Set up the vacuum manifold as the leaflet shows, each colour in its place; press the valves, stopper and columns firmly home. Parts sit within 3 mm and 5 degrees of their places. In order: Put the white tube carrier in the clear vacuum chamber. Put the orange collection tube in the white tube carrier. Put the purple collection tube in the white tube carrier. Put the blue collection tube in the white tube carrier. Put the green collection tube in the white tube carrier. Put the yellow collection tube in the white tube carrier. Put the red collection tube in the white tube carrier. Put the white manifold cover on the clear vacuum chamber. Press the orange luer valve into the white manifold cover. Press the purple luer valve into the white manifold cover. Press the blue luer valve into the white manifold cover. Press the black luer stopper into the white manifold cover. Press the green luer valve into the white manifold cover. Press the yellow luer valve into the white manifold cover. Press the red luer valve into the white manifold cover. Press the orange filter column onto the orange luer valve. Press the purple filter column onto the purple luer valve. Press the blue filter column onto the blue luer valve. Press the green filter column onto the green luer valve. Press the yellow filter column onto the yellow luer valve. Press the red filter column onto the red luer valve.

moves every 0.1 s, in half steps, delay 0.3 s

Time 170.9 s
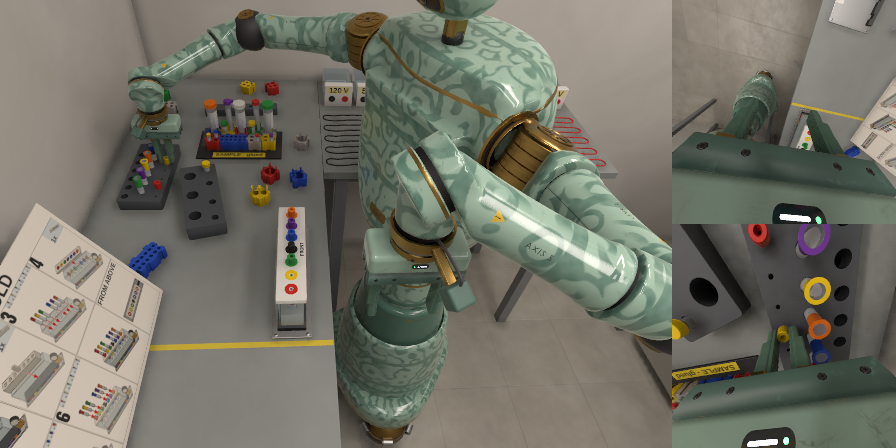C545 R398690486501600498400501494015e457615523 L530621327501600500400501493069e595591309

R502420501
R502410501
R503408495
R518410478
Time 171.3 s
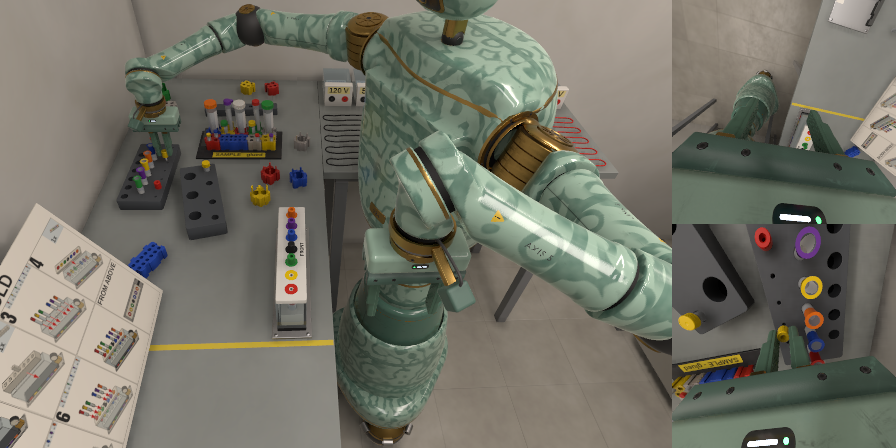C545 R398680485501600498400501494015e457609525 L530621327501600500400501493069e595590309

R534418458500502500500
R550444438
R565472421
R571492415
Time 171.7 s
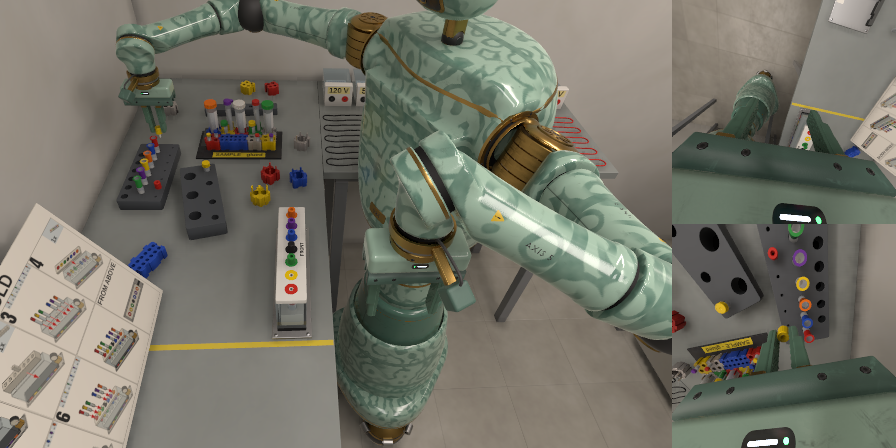C545 R400661483501600498400501494015e458602527 L530621327501600500400501493069e595591309

R572496414
R573498412
R573498412
R572496414
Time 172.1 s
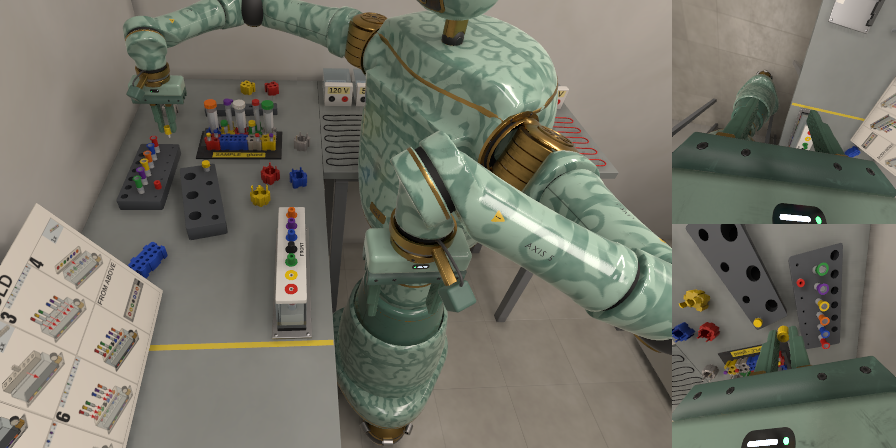C545 R414655467501600499400500494015e457601525 L530621327501600500400501493069e595591309

R573496412
R572496414
R569496414
R569496414
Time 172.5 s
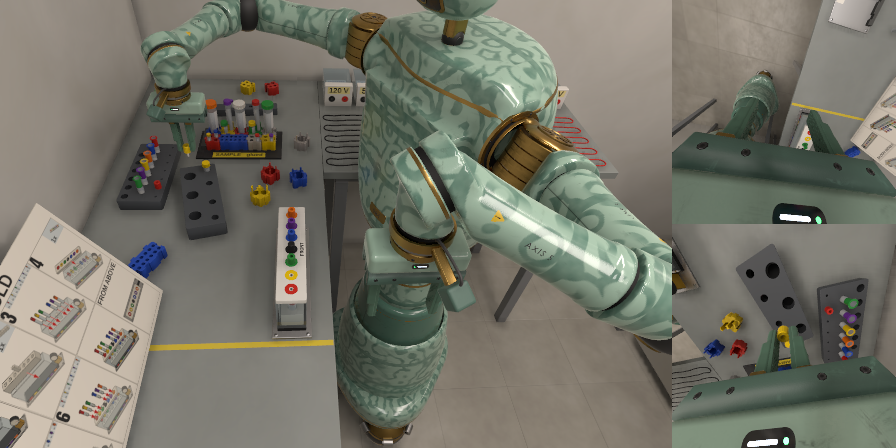C545 R430655448501600499400501494015e453601516 L530621327501600500400501493069e595590309

R572496414
R572496414
R571496415
R571496415
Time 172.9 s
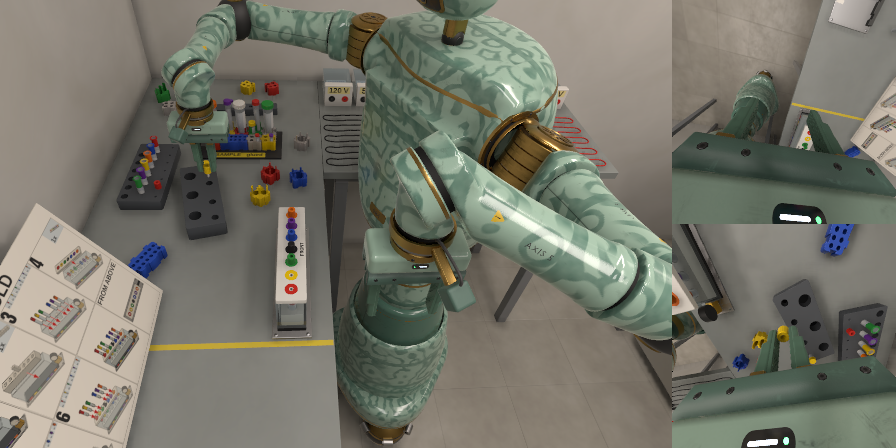C545 R445654430501600499400501494015e449602501 L530621327501600500400501493069e595590309

R572496414
R571496415
R572496414
R571496415
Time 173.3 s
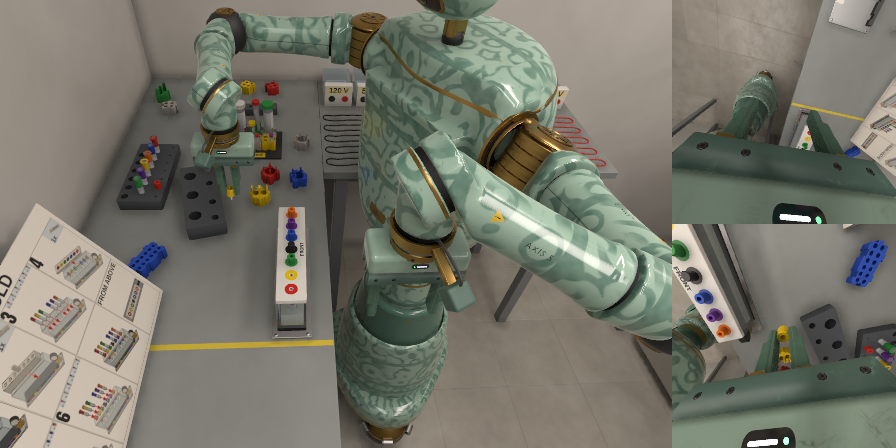C545 R461653412501600500400501494015e449602482 L530621327501600500400501493069e595590309

R572496414
R570496417
R569504419
R552532439
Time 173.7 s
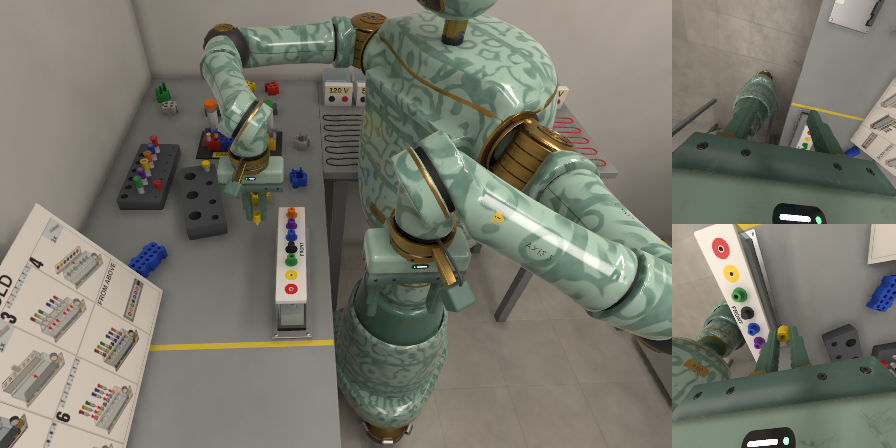C545 R476653394502600500400502494015e454602461 L530621327501600500400501493069e595590309

R532558461
R513556485
R502542497
R499520502500500500500e502520501
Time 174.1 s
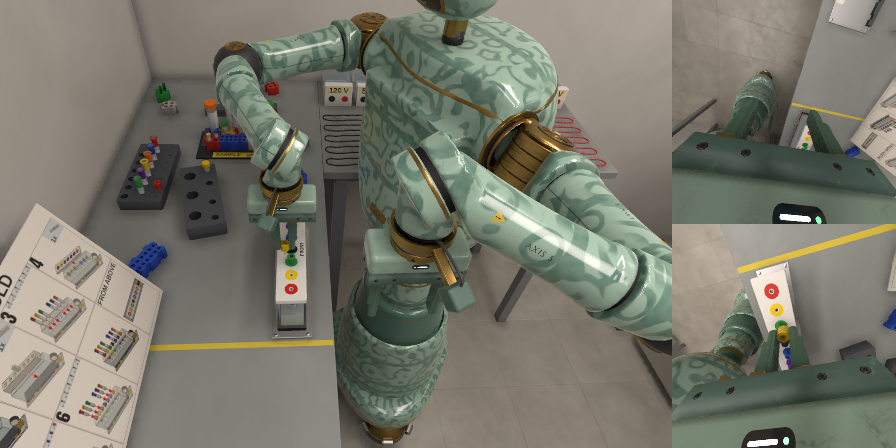C545 R490657379502600500400502494015e462606446 L530621326501600500400501493069e595590309

hold
hold
hold
hold
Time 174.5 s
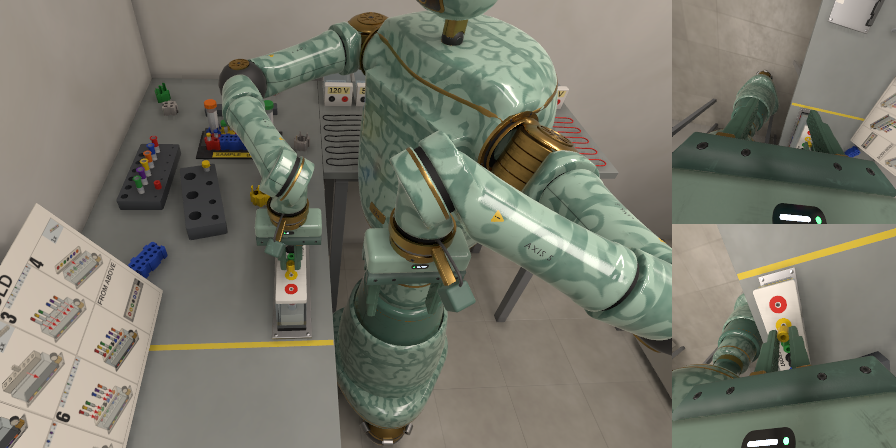C545 R490664378502600500400502494015e463610446 L530621327501600500400501493069e595590309

R502500504
R502502504
R502506504
R501510503
R501512503
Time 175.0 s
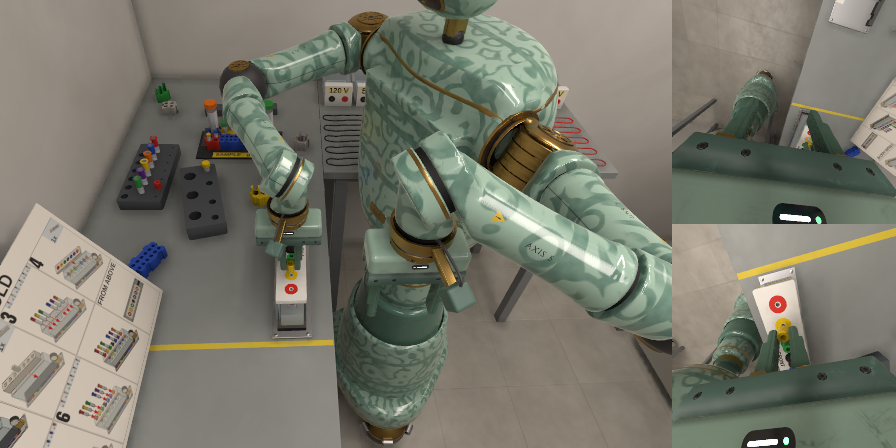C545 R490664378502600500400502494015e463610446 L530621327501600501400501493069e595590309

R500512500
R500508500
hold
hold
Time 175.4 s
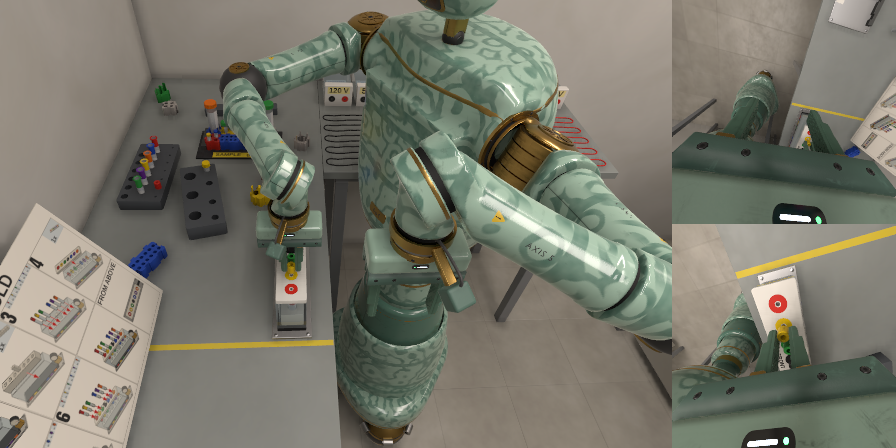C545 R491667379502600500400502494015e463612446 L530621327501600501400501493069e595590309

R500508500
R500514500
R500518500
R502518501
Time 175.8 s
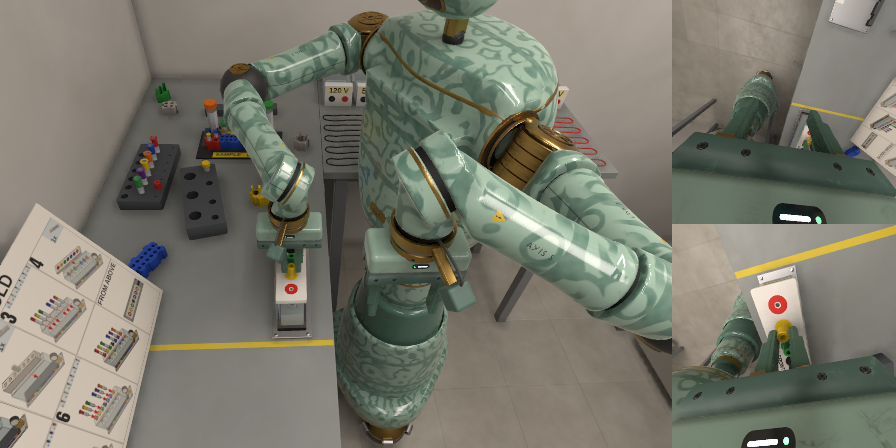C545 R490667379502600500400502494015e463612446 L530621327501600500400501493069e595590309

R502522501
R502522501
hold
hold
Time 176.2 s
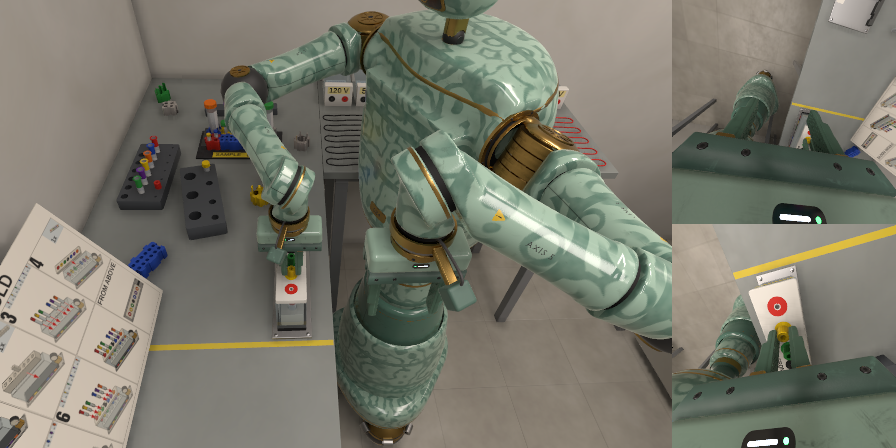C545 R490669379501600499400501495015e463613446 L530621327501600500400501493069e595590309

R501512503
R501506503
R501504503
hold
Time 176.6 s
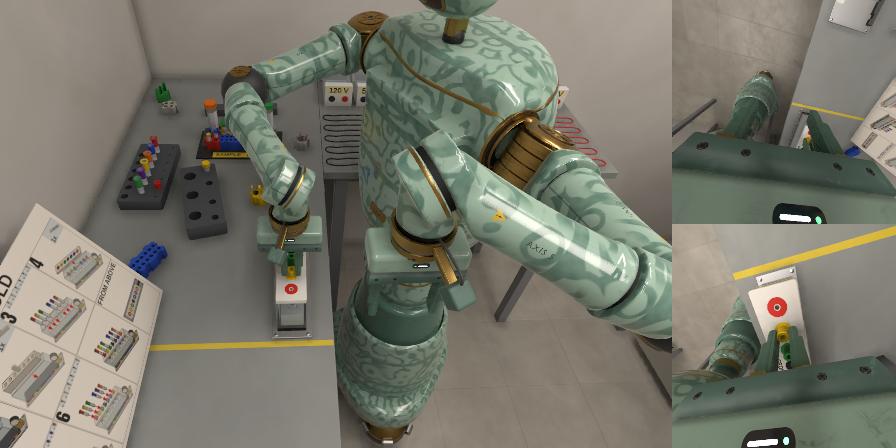C545 R490669378501600499400501494015e463613446 L530621327501600500400501493069e595590309

hold
R500500500500500500500
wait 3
R502500501500500500510
R502500501500500500508
hold
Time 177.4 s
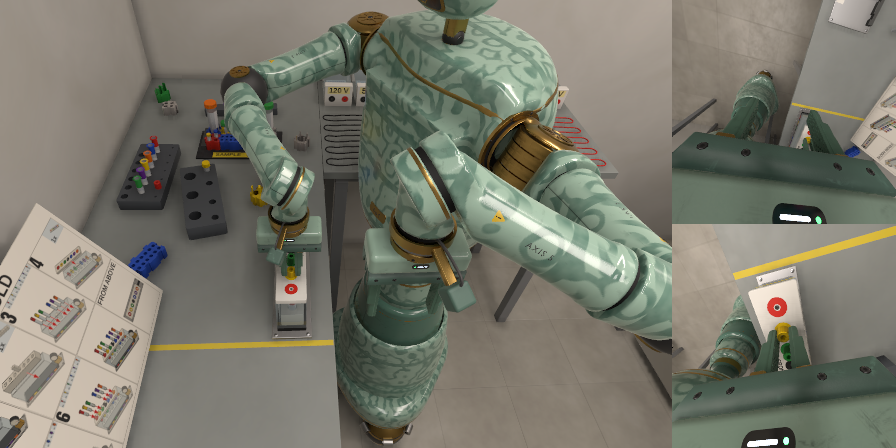C545 R490669378502600500400502494015e463613446 L530621327501600500400501493069e595590309

hold
R499498502
hold
R500494500
R502480501
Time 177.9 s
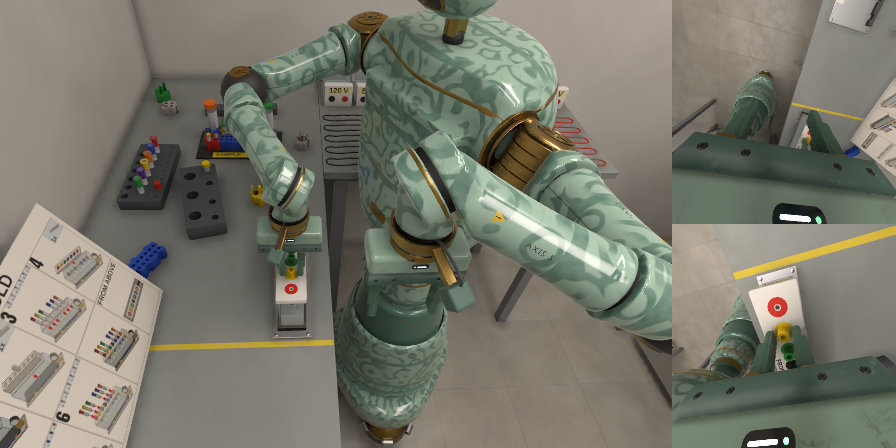C545 R490669379502600500400502494023e463613446 L530621327501600500400501493069e595590309

R494464508
R477454523
R457456541
R437476559
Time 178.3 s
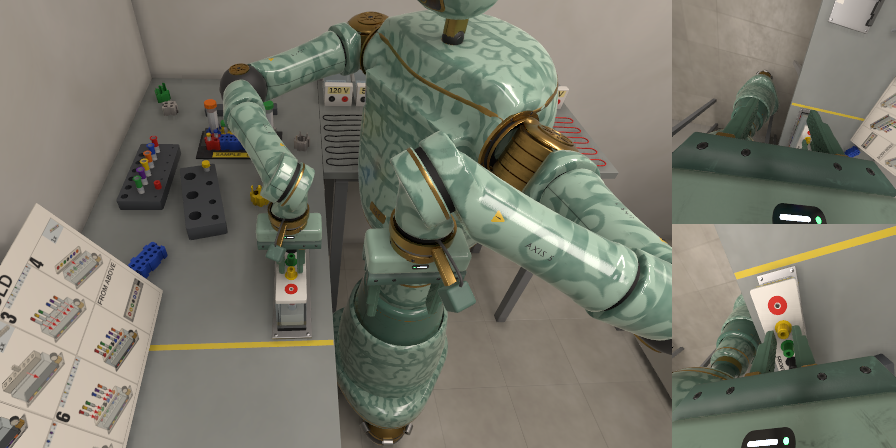C545 R490666379502600500400501494023e462610447 L530621326501600501400501493069e595590309

R427494571
R422500575
R420500576
R422500575e478500585
